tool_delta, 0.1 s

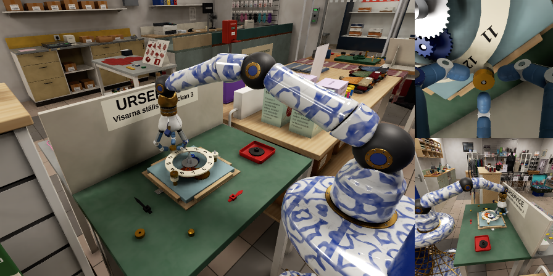R -147 482 774, -1 100 0, -89 0 45, 38, tips 0 -27 133, 23 13 132, -23 13 133. Base. Camera 549, -1 49 87, 100 2 0

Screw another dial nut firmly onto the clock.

R500500501500500500501t500500499i500500500m500500500 B500500500
